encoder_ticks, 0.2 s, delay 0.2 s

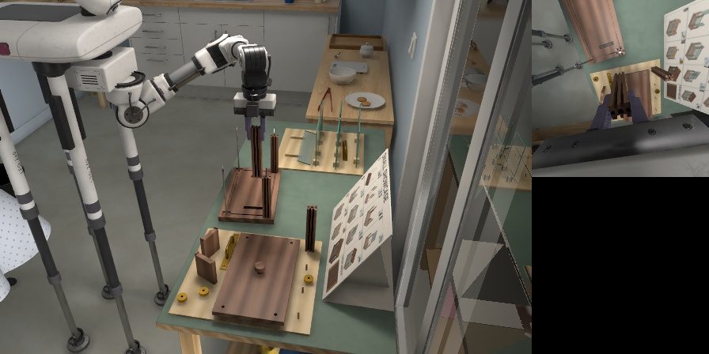R joints -37 114 75 96 64 100 23, 699 -139 363, 1 -1 -100, 100 3 1, 28. Torso joints 648. Base. Camera 963 -1249 965, -18 82 -55, 98 20 -1
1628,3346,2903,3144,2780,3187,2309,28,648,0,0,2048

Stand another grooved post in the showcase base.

1477,3352,2791,3343,2698,3182,2203,1,648,0,0,2048
